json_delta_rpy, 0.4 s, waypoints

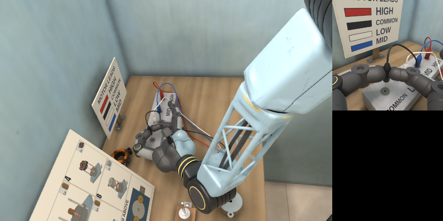R 898 209 88, 90 -40 -16, -40 -91 1, 4, tips 0 -16 156, 30 95 176, 0 11 159, -30 95 176. Camera 522 577 725, 42 -52 -74, -85 -50 -13

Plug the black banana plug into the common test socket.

{"arm": {"position": {"x": -2.0, "y": 1.3, "z": -6.9}, "rotation": {"roll": 0.5, "pitch": 0.0, "yaw": 0.6}, "grip": 0.00, "thumb": {"thumb_x": 0.0, "thumb_y": 15.3, "thumb_z": -9.5}, "index": {"index_x": 0.0, "index_y": 0.7, "index_z": 0.2}, "middle": {"middle_x": 0.0, "middle_y": -26.9, "middle_z": -18.5}, "ring": {"ring_x": 0.0, "ring_y": 0.9, "ring_z": -0.3}}}
